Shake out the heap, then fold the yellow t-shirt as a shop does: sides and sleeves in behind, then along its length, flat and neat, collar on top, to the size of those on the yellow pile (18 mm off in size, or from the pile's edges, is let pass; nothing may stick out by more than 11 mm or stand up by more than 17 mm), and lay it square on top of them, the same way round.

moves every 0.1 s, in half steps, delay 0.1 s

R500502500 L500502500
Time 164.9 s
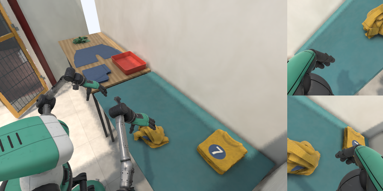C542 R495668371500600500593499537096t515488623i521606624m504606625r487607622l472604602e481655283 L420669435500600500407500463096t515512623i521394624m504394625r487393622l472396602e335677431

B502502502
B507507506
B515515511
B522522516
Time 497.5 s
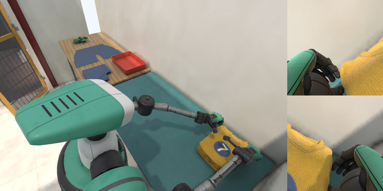C542 R640710352520597510587477544030t515524624i521569625m504569625r487570622l472571609e539681291 L622711405535593514414537465014t515468624i521438626m504439626r488438622l472436609e501658401

R495500507
R496502506 L501502497
hold
hold
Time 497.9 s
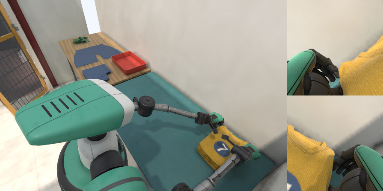C542 R639710354520597510587477544030t515524624i521569625m504569625r487570622l472571609e538681292 L622711404535593515414538465014t515468624i521438626m504439626r488438622l472436609e501658400

L500502500
R498502501
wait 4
R504502494 L497502504
R507504487 L493504508
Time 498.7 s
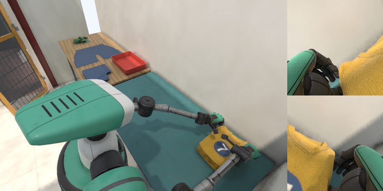C542 R639710354520597510587477544030t515524624i521569625m504569625r487570622l472571609e538681292 L622711404535593515414538465014t515468624i521438626m504439626r488438622l472436609e501658400

R508504485 L492504511
R507504487 L492504511498500501500
R507504487 L493502508
R506504486 L491502509
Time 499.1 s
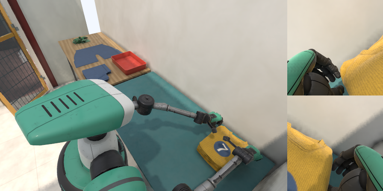C542 R641711352520597510587477544030t515524624i521569625m504569625r488570622l472571609e539681291 L621711406534593514414537464014t515468624i521438626m504439626r488438622l472436609e500659404

R508504485 L491504509
R508504485 L492504511
R508504485 L494504510
R507504487501500502500 L493504508
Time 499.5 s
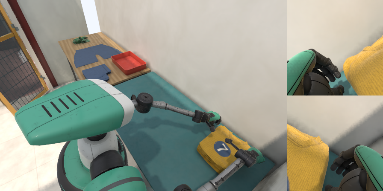C542 R643711348520597510587477544030t515524624i521569625m504569625r488570622l472571609e539680289 L619712408534593514414537464014t515468624i521438626m504439626r488438622l472436609e498659408

hold
R501502497 L498502501
hold
hold
R498492501t500498500i500502500m500502500r500502500l500503500 L498492501500502500500t500503500i500498500m500497500r500498500l500497500
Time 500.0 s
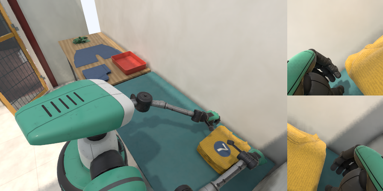C542 R643712347520598510587478544030t515524624i521569625m504569625r488570622l472571609e539680289 L618712409534593514414537464014t515468624i521438626m504439626r488438622l472436609e498659409

R498482501501500497500t500494500i500506500m500506500r500506500l500507500 L496482502t500508500i500492500m500492500r500492500l500491500
R496470500501498497500 L495470503499504503500
R494462501501498497500 L493462499497506504500
R492454502501498497500 L490452498497506504500e493466530
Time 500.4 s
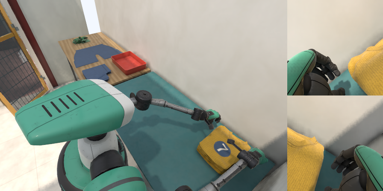C542 R643708347521597511587477544039t515520624i521574625m504574625r487575622l472577609e539680288 L617708410534593513413536466027t515474624i521432626m504432626r488431622l472429609e497657412

R487452502500496496500t500498500i500502500m500502500r500502500l500501500 L487448497498508505500t500501500i500499500m500499500r500499500
R484454504502494495500t500493500i500507500m500507500r500507500l500507500 L483444497500514509500t500507500i500494500m500493500r500494500l500494500
R479460506504494494500t500490500i500510500m500510500r500510500l501508500 L479446495498520510500t500512500i500488500m500488500r500489500l501489500
R471462510505492493500 L478446491497524513500t500512500i500488500m500488500r500488499l500489500
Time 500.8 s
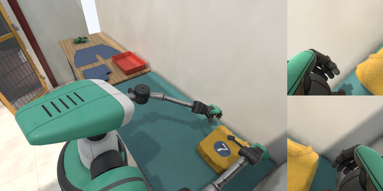C542 R641698347524596512585473546046t515517624i521578625m504578625r487578622l472580609e540680286 L614697409530595510409532472033t515477624i521429626m504429626r488428622l472426609e495650419

R465466515505492493500 L473448491496526515500
R461472515505492493500l500502500 L471446487496526515500r500497500l500497500
R458476514505492493500t500498500i500501500m500501500r500501500l500503500 L467452487498526514500t500501500l500499500
R460484509505492493500t500493500i500507500m500507500r500507500l500504499 L467456487498526514500t500506500i500495500m500495500r500495500l500495500
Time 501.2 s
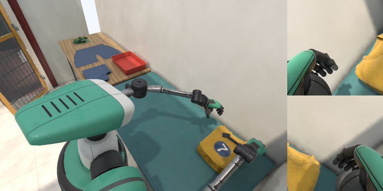C542 R634690350528594517580467550062t515509624i521585625m504585625r487586622l473587609e537684283 L608686407521598503403521489057t515489624i521417626m504417626r487417621l472415609e491644425

R460492504505492493500t500489500i500510500m500510500r500510500l500507498 L469458487498528514500t500511500i500489500m500489500r500489500l500491498
R459498498507492492500t500491500l500508497 L469460487500530513500t500512500i500488500m500488500r500488500l500491497
R459502494508494494500i500504500l500505498 L468464485503530514500l500494497
R457504490508494494500l500502499 L469468482503530514500
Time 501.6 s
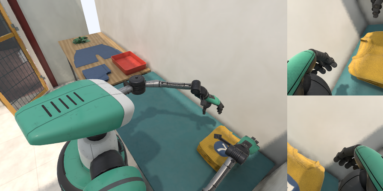C542 R625687352533592523575460553081t515499624i521594625m504594625r487595622l472595607e532690278 L601676404511599500401511509076t515499624i521407626m504407626r487407622l472407608e489641428

R456504488510494493500m500501500r500501500 L470470479503528514500e500476496
R459506489508496494500 L471476483502524513500
R466506490506496495500 L478480487501520511500
R474506493505496497500 L483490488502516508500
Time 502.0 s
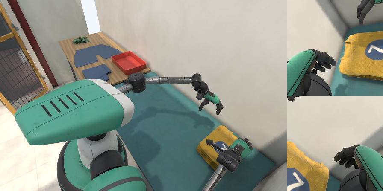C542 R616687350537588530571452552083t515497624i521596625m504596625r487596622l472597606e525696271 L594670400501600501405501530083t515502624i521404626m504404626r487404622l473406608e489636428

R481504494 L487494491501512506500
L494498496
R497504499500500500500
R500502500
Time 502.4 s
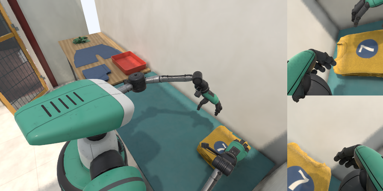C542 R612688349538587533569450552083t515497624i521596625m504596625r487596622l472597606e522698268 L591668398496600501408496538083t515502624i521404626m504404626r487404622l473406608e490636427

hold
hold
hold
R492502497501498497500t500494500i500506500m500506500r500506500l500505498
R482504496504498496500t500493500i500508500m500508500r500508500l500506497
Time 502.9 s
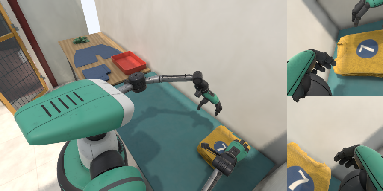C542 R612688349538587533569450552083t515497624i521596625m504596625r487596622l472597606e522698268 L591668398496600501408496538083t515502624i521404626m504404626r487404622l473406608e490636427

R474506493506498495500
R466508490507496492500
R458512487509494491500
R452514484511494490500t500498500i500503499m500501500r500501500l500501499
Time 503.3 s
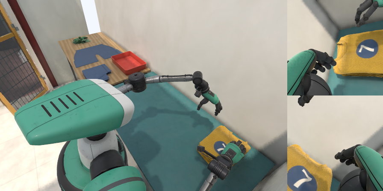C542 R605689347542583538564444552096t515491624i521602626m504604625r487604622l472602603e514701262 L591668398496600501408496538083t515502624i521404626m504404626r487404622l473406608e490636427

R450516480513494489500t500497500i500504499m500503500r500503500l500502499
R452518479513494489500
R454520478513496489500
R454522478513496489500
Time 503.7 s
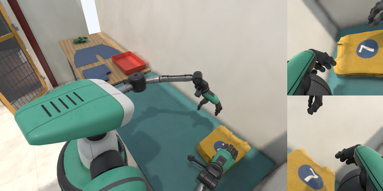C542 R596691344546576546558435549096t515488623i521605624m504606626r487607622l472605602e504704255 L591668398496600501408496538083t515502624i521404626m504404626r487404622l473406608e490636427

R454524476513494489500
R456526475511494490500
R458526474513494489500
R458528474513494489500
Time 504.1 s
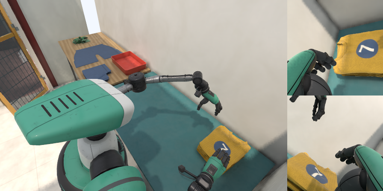C542 R587695339550568554551427545096t515488623i521606624m504607625r487607622l472604602e491703245 L591668398496600501408496538083t515502624i521404626m504404626r487404622l473406608e490636427

R463526476511496490500
R472522480508496494500
R481518485506496495500
R486516489504498496500
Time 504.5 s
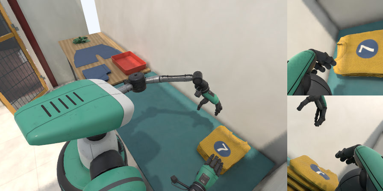C542 R579700334553559561544420540096t515488623i521606624m504607625r487607622l472604602e484697234 L591668398496600501408496538083t515502624i521404626m504404626r487404622l473406608e490636427

hold
hold
R500502500
hold
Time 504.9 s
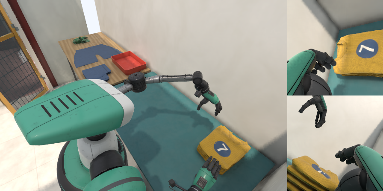C542 R577702333553557563542418539096t515488623i521606624m504607625r487607622l472604602e484695232 L591668398496600501408496538083t515502624i521404626m504404626r487404622l473406608e490636427

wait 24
Lt503498501i500498499
Lt527484501i501488496m500492500r500497500
Lt552456490i503473489m500477499r499488498l498496498
Lt553431471i504465482m500457487r497470490l493483490
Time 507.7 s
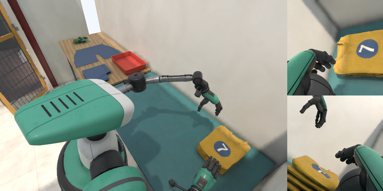C542 R577702332553557562542418539096t515488623i521606624m504607625r487607622l472604602e484694232 L591668398496600501408496538081t532494626i522396623m504399626r487402622l473406608e490636427

Lt523420455i504470480m500456479r496464484l490476484
Lt491436460i503482484m500469480r496468480l490475480
Lm500487489l493485486
Lt489486490i501494494m500495495r499491492l497493493
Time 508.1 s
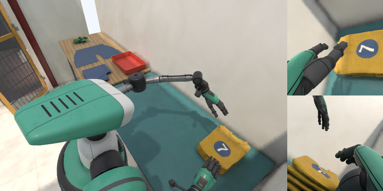C542 R577702332553557562542418539096t515488623i521606624m504607625r487607622l472604602e484694232 L591668398496600501408496538033t564402578i526360600m504348604r483359601l462382591e490636427

Lt493495497r500496496l499497496
Lt495497500l500499499
L502506495500498496500m500499499
L506512490499494494500t498499500m500499498r500501500l499497496
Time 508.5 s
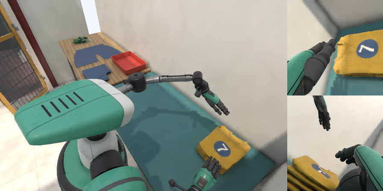C542 R577702332553557562542418539096t515488623i521606624m504607625r487607622l472604602e484694232 L591668398498600501407497537031t556397575i527356597m504346602r483358601l461380589e490636427

L510520484498488492500t499499499i500500499r500501500
L513526478499482489500m500499498r499497496
L518534473497478486500i500500499m500499498r499495494
L521540470498476483500m500498497
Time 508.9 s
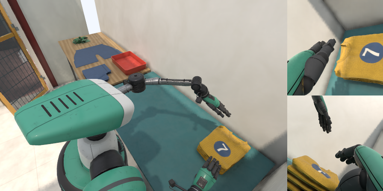C542 R577702332553557562542418539096t515488623i521606624m504607625r487607622l472604602e484694232 L594672394504600501404504528029t556396574i527357596m504348604r483360603l461380588e489638428

L521548470497474481500i500500501
L519552471497474481500m500497497
L518554473497474481500e506516495
L518556473497474481500m500497496r500501500
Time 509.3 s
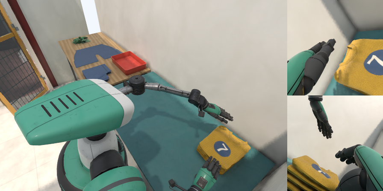C542 R577702332553557562542418539096t515488623i521606624m504607625r487607622l472604602e484695232 L599684387519598501402519506029t555396574i527356597m504347603r482358601l461380588e489643428

L516558474497474481500i500500499r500497496
L517560476498474483500m500500499
L516566479500474482500i500500499m500501501
L516570479503474483500
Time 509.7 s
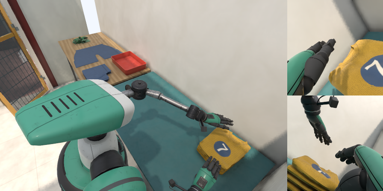C542 R577702332553557562542418539096t515488623i521606624m504607625r487607622l472604602e484695232 L603694383531595504405531489029t555396574i527357596m504346601r483358601l461380588e491648425

L513574480504472482500e518546455
L512574483505474484500r500501500e516544452
L507566487504484489500r500497496e510538462
L502556495502492495500e504528476
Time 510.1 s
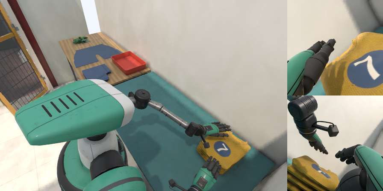C542 R577702332553557562542418539096t515488623i521606624m504607625r487607622l472604602e484695232 L606709379540591513413542473029t555396574i527357596m504347602r483360603l461380588e495659415

L500542500
L499532498
L500516500
Lr500501500
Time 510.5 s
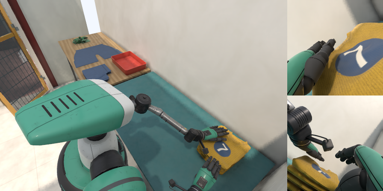C542 R577702332553557562542418539096t515488623i521606624m504607625r487607622l472604602e484695232 L607717379542590514415544472029t555396574i527357596m504347602r483358601l461380588e495664411

Lr499497496
hold
hold
L500502500
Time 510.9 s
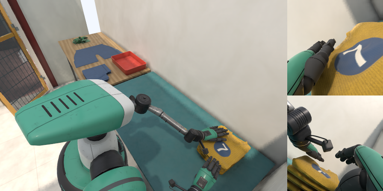C542 R577702332553557562542418539096t515488623i521606624m504607625r487607622l472604602e484695232 L607717379542590514415544472029t555396574i527357596m504347602r482358602l461380588e495664411

L500504500r500497496
L500508500
L500512500
L500514500
L500514500
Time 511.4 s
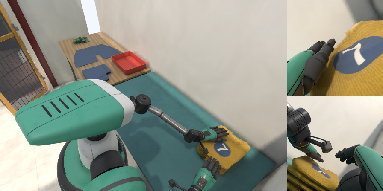C542 R577702332553557562542418539096t515488623i521606624m504607625r487607622l472604602e484695232 L607718379542590514415544472029t555396574i527357596m504347602r483358601l461379588e495665410

L499514498
L499514498
L500514500
L499514503
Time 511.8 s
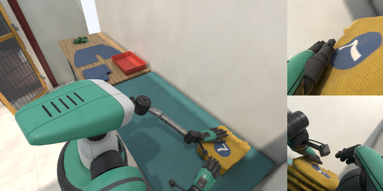C542 R577702332553557562542418539096t515488623i521606624m504607625r487607622l472604602e484695232 L607721378542590514415544472029t555396574i527357596m504347602r483358601l461379588e495666409

L498514501
L500512500
L500512500
Lr500497495
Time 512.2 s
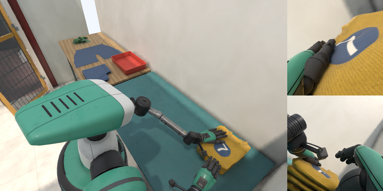C542 R577702332553557562542418539096t515488623i521606624m504607625r487607622l472604602e484695232 L607723379542590514415544472029t555396574i527357596m504347602r483358601l461379588e495667409

Lr500496494
Lr500500498
Lr499499497
Lr499499497
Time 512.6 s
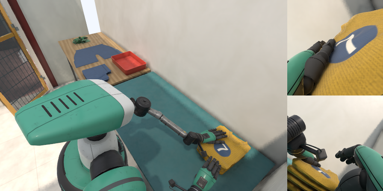C542 R577702332553557562542418539096t515488623i521606624m504607625r487607622l472604602e484695232 L607724379542590514415544472029t555396574i527357596m504347602r483358602l461379588e495668408

Lr499494490
L500504500r499494489
Lr500496493
Lr500501502
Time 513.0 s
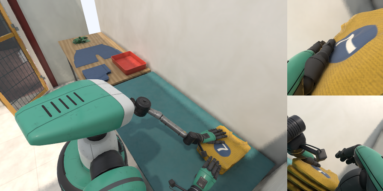C542 R577702332553557562542418539096t515488623i521606624m504607625r487607622l472604602e484695232 L607724379542590514415544472029t555396574i527357596m504347602r482354593l461379588e495668408

Lr500499501
Lr500502503
Lr500502503
hold
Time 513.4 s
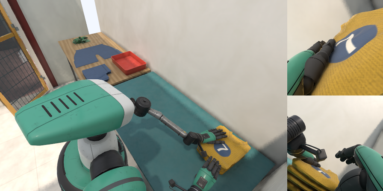C542 R577702332553557562542418539096t515488623i521606624m504607625r487607622l472604602e484695232 L607724379542590514415544472029t555396574i527357596m504347602r482354595l461379588e495668408

L500506500
L500512500
L500516500
L500516500
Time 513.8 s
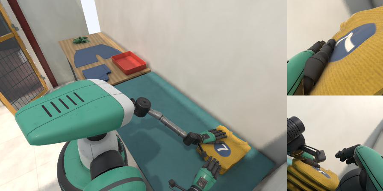C542 R577702332553557562542418539096t515488623i521606624m504607625r487607622l472604602e484695232 L607726379542590514415544472029t555396574i527356596m504347602r482355597l461379588e495669408

L500516500i500500501
L500514500l500501500
L498512501l500500499
L498514501l500500499
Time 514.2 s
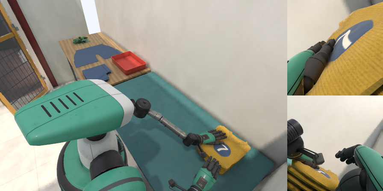C542 R577702332553557563542418539096t515488623i521606624m504607625r487607622l472604602e484695232 L607727379542589514415545472030t555396574i527355596m504346602r482355597l461380589e495669407

Li500502502m501500500l499496494
L500516500l499496493
Ll499496493
L498516501t501501501m500501501r500501501l500499496
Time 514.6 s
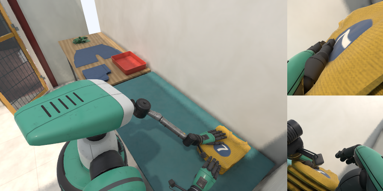C542 R577702332553557563542418539096t515488623i521606624m504607625r487607622l472604602e484695232 L607727379543589514415545472030t555396574i527356596m505346601r482354597l460378586e495670407

Li500502503l499498495
L500518500l500499497
Li499503503m500501501l500501501
Lr500502502
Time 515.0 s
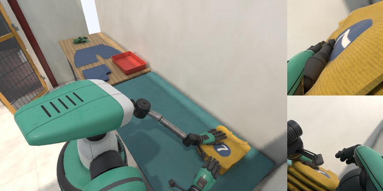C542 R577702332553557563542418539096t515488623i521606624m504607625r487607622l472604602e484695232 L607727379543589514415545472030t555396574i527355596m505346601r483354596l460376582e495670407

Li500503503l500502503
L498518501i500503503m500501501l500501503
Ll500501502
Li499504504m500501502l501500500
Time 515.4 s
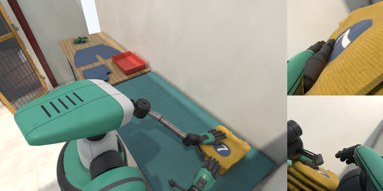C542 R577702332553557563542418539096t515488623i521606624m504607625r487607622l472604602e484695232 L607727379543589514415545472029t555396574i527356596m505347602r483355597l460377585e495670407

Lr500502502l500500499
Ll500499499
Lr499502503
Li500503504
Lm499502501
